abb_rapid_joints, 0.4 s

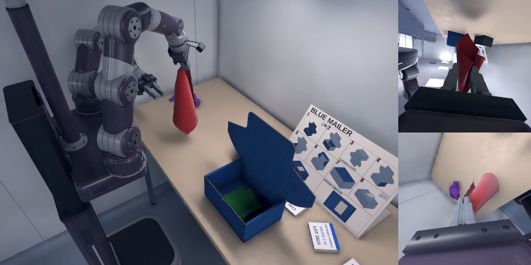R joints -33 14 -3 106 3 37 -108, 442 69 384, 35 27 -90, -58 -69 -43, 2. L joints 44 39 43 80 -126 -86 14, 370 239 182, 18 -96 -23, 98 18 0, 30. Torso joints 802. Base. Camera -64 -870 951, 38 65 -66, 85 -53 -3
T_ROB_R: MoveAbsJ [-32.9,14.3,-3.0,105.7,3.2,37.0,-107.6], vmax, fine, tool0;
T_ROB_R: g_MoveTo 1.8;
T_ROB_L: MoveAbsJ [44.3,39.5,43.1,80.4,-125.7,-86.1,13.8], vmax, fine, tool0;
T_ROB_L: g_MoveTo 30.3;
Set_torso [802.4];
Set_base [0.0,0.0,0.0];

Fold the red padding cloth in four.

T_ROB_R: MoveAbsJ [-32.2,14.7,-2.9,105.0,5.0,37.6,-118.5], vmax, fine, tool0;
T_ROB_R: g_MoveTo 0.4;
T_ROB_L: MoveAbsJ [40.1,38.9,40.2,78.5,-130.9,-87.0,17.7], vmax, fine, tool0;
Set_base [0.0,0.1,0.0];
